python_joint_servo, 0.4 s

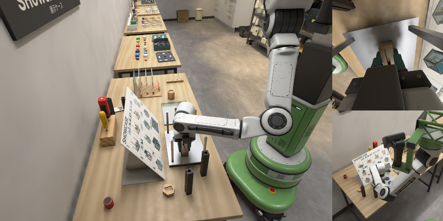R joints -57 46 102 96 -45 -86 -114, 706 -56 47, 0 0 -100, 94 -35 0, 33. Torso joints 587. Base. Camera 1045 494 768, -33 -73 -60, -90 44 -4
arm.servo_j([-1.001, 0.801, 1.777, 1.668, -0.778, -1.494, -1.997])
arm.gripper.move(0.033)
torso.move(0.587)
base.move(0.000, 0.000, 0.000)

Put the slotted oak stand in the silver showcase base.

arm.servo_j([-1.000, 0.791, 1.781, 1.649, -0.769, -1.480, -1.987])
arm.gripper.move(0.000)
